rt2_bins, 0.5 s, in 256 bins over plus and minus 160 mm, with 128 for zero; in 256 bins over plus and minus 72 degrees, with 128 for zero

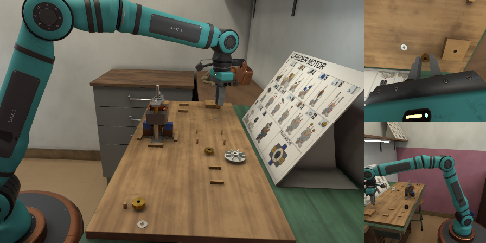R 720 458 66, 0 0 -100, -51 86 0, 21. Camera 807 -484 357, -22 90 -38, 97 25 2

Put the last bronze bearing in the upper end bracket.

0 92 63 178 128 128 118 233
